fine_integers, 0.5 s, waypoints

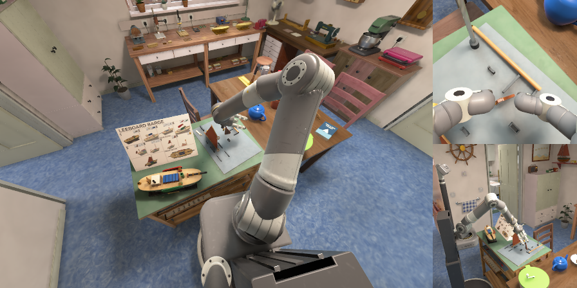R 678 -68 161, 54 -30 -78, -45 -89 3, 20, tips 0 -23 158, 30 124 157, 0 21 160, -30 121 160. Camera 11 143 870, 56 -12 -82, -20 -98 0
67762,-6842,16060,27320,-6313,9398,2006,0,-2281,15834,3034,12432,15730,0,2055,16036,-3034,12078,16048

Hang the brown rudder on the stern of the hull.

67885,-7028,13783,24094,-13991,5782,1978,0,-2293,15824,3034,12339,15757,0,2063,16028,-3034,12526,15611
